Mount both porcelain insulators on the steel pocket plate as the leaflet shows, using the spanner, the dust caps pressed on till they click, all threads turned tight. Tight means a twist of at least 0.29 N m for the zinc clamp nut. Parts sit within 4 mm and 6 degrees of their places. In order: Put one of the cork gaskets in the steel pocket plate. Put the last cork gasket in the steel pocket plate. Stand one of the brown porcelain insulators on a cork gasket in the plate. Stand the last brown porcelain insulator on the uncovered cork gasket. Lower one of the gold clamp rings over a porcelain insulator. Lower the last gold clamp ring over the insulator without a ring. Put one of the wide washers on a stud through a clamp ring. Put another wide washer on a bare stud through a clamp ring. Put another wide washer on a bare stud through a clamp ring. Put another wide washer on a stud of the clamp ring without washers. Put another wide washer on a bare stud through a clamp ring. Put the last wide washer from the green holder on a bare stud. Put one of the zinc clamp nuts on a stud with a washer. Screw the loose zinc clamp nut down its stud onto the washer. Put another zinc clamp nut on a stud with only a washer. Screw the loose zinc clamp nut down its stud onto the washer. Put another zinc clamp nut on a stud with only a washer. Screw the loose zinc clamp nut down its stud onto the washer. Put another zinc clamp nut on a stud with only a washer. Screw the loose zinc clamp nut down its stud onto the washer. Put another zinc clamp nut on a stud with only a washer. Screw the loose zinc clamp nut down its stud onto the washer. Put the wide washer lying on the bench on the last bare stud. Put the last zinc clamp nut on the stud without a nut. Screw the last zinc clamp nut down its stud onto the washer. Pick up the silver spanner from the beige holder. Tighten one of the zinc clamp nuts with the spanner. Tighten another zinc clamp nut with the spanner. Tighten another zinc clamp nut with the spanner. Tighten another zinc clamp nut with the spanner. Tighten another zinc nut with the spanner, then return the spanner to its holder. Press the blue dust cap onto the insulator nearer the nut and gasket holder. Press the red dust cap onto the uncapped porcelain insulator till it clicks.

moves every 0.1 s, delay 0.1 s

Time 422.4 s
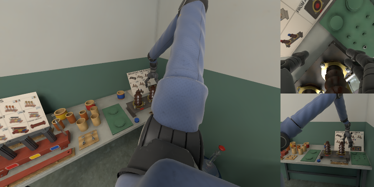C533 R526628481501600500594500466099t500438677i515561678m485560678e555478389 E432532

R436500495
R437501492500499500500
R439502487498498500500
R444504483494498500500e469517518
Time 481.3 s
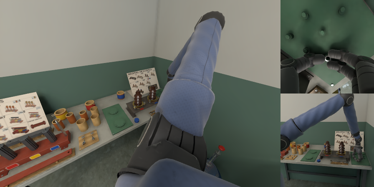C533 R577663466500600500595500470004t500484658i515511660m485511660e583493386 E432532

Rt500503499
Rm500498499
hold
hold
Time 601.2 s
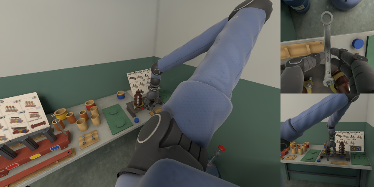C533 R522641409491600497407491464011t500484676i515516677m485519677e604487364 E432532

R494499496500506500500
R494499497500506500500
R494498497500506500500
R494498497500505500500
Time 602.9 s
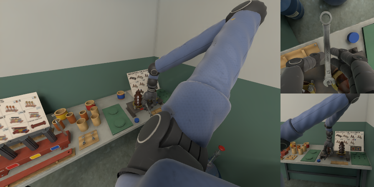C533 R518641407492600499402492484011t500483676i515516677m485519677e603489366 E432532

R497498498500503500500
R497499498500503501500
R496498498500503501500
hold
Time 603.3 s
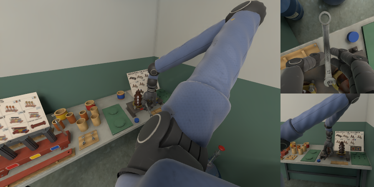C533 R517641407492600499401492488012t500483676i515515677m485519677e603489367 E432532

R497498498
hold
hold
R499498499500498501500
R502498499500495502500
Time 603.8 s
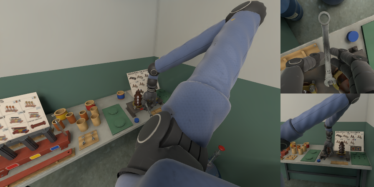C533 R518641407491600499401491486011t500483676i515515677m485519677e604489366 E432532

R505498496500495502500
R509499493500495501500
R512499488500497498500
R516498487501499495500
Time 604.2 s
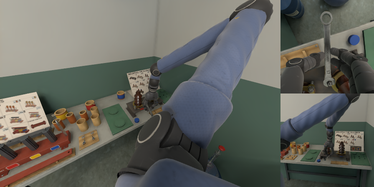C533 R522641404493600499402493480011t500484676i515516677m485519677e605487363 E432532

R530498498
R542499510
R534498517499499503500
R518498519499499505500
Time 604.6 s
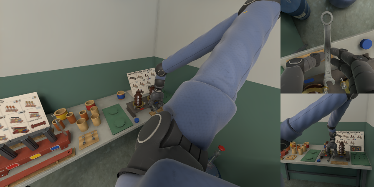C532 R535641408493600499403493479011t500484676i515516677m485519677e609484356 E432532

R507498512499500504500
R501498504500500501500
hold
hold
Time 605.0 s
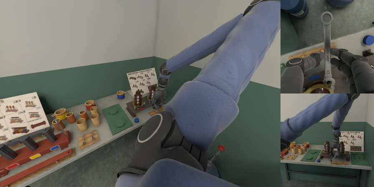C533 R537641411489599498403489479011t500484676i515516677m485519677e610485355 E432532

hold
R500499502500499500500
R499499504500497500500
R499498505500497500500
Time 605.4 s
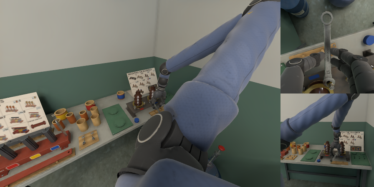C533 R537641412490599498403489476011t500484676i515516677m485519677e610485356 E432532

R499498505500497500500
R499498503
R498498502
R498498502
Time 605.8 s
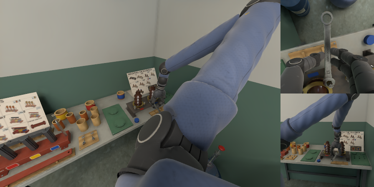C533 R536641414490599497404489474011t500484676i515516677m485519677e609485357 E432532

R497499502
R497499503
R496498503
R496498504
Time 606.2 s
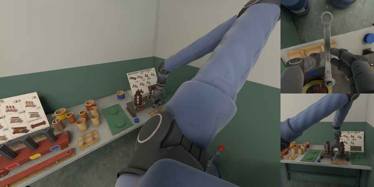C533 R535641416490599497404489474011t500484676i515516677m485519677e608486358 E432532

R496498504
R497498503
hold
hold
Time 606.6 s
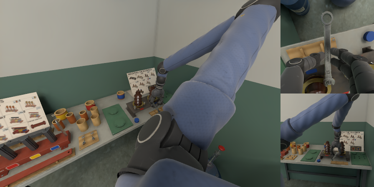C533 R534641417490599497404489474011t500484676i515516677m485519677e608486360 E432532

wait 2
R493499497500508500500
R487499495500516500500
R484498495500518500500
R483498496500519500500
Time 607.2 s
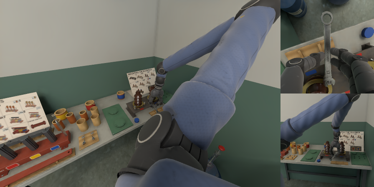C533 R531641416489599499401489489011t500484676i515516677m485519677e608488361 E432532

R484499497500519500500
R484499498500519500500
R484498499500518500500
R484498500500518500500
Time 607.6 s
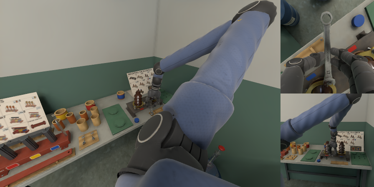C533 R524641415490599502402489518011t500484676i515516677m485519677e608491364 E432532

R484499501500518500500
R485499502500517500500
R491498501500510500500
R497498500500503501500
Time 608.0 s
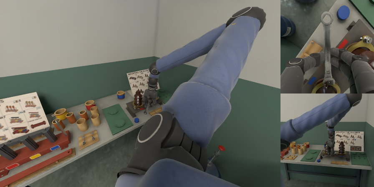C533 R517641416491599504410490543011t500484676i515516677m485519677e606494368 E432532

hold
Rt500527486m500482493
hold
hold
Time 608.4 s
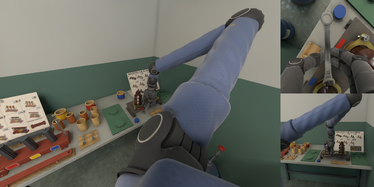C533 R517641416490599504411489544011t500484676i515516677m485519677e606494368 E432532

R501498498500498500500
R503498496500496500500
R502498489
R502498483500497500500
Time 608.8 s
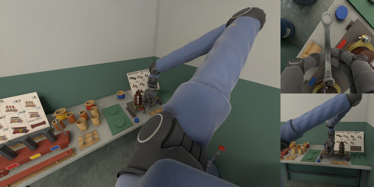C533 R518641414490599504409489541011t500484676i515516677m485519677e607493366 E432532

R514498484501486500500e508497488
R527498490501473500500e510492482
R535498498500467500500e507489482
R537498504500465500500e503489486
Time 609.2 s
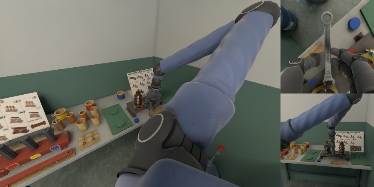C532 R530641411489599500401489500011t500484676i515516677m485519677e611489359 E432532

R535498510500463500500e499490492
R535498516500462500500
R530499516500466499500
R522498514501474499500
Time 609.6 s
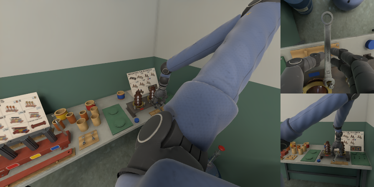C533 R544641417491599494414489450011t500484676i515516677m485519677e609484356 E432532

R513498509501484500500
hold
hold
R500498499501500499500
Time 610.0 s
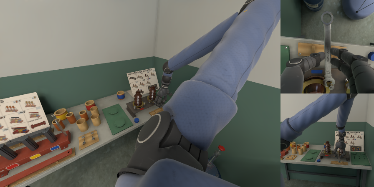C533 R547641419491599494420489442011t500484676i515516677m485519677e607482356 E432532

hold
R499498499
hold
hold
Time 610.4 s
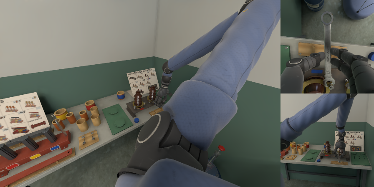C533 R547641419491599494420490441011t500484676i515516677m485519677e607482356 E432532

R498498501
R496498502
R495499502499500500500
R495499502
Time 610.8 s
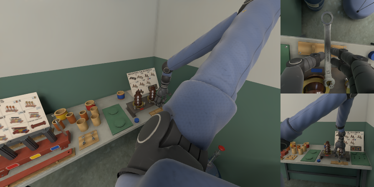C533 R545641420491599494420489441011t500484676i515516677m485519677e606483358 E432532

R496498501
R496498500
R496498501
R496498502
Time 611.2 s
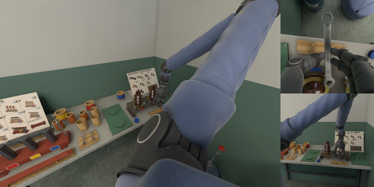C533 R544641421492599493420489442011t500484676i515516677m485519677e606483359 E432532

R495498502
R495499502
R495499502
R496498501
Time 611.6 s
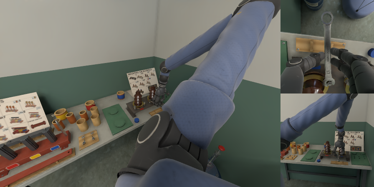C533 R542641422491599493420489442011t500484676i515516677m485519677e605484361 E432532

hold
hold
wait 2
R498498498500502500500
R497498497501504500500
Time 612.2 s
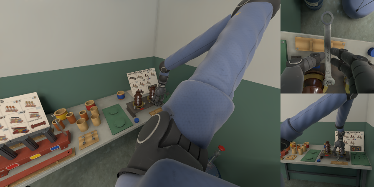C533 R541641422491599493419489443011t500484676i515516677m485519677e605484361 E432532

R496498496501505500500
R496498496500506499500
R496498496500506499500
R496499496500506500500
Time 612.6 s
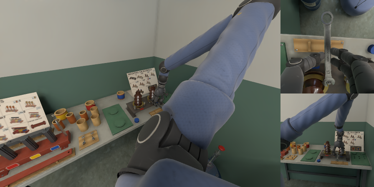C533 R540641421492600495415490449011t500484676i515516677m485519677e605484360 E432532

R496498496500506500500
R496498496500505500500
R496498496500505500500
R495499496500506500500
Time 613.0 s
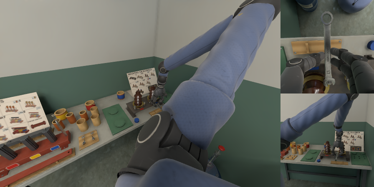C533 R538641419491600496410490457011t500484676i515516677m485519677e606485360 E432532

R495499496500506500500
R496498496500505500500
R496498496500505500500
R495498497500506499500
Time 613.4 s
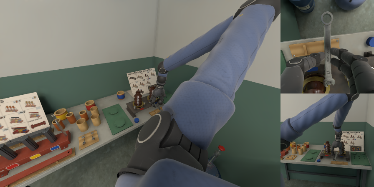C533 R536641418491600496407491465011t500484676i515516677m485519677e607486360 E432532

R495498497500506499500
R495499497501505500500
R495499497500505500500
R495498497500506500500
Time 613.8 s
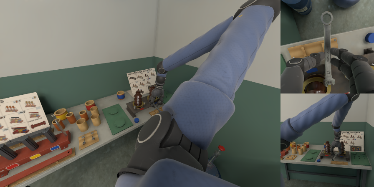C533 R534641418492600498404491473011t500484676i515516677m485519677e607487361 E432532

R495498497500506500500
R495498497500505500500
R495498497500505499500
R495499497500506499500
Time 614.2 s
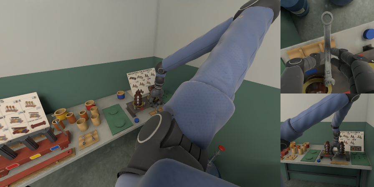C533 R532641417492600498402492482011t500484676i515516677m485519677e607487361 E432532

R495499497500506500500
R495498497500506500500
R495498497500506500500
R495499498500505500500
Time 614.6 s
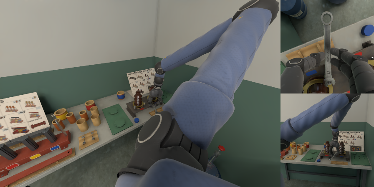C533 R530641416492600499401492491011t500484676i515516677m485519677e607488362 E432532

R495498498500505499500
R495498498500505499500
R495498498500506500500
R495498498500506500500
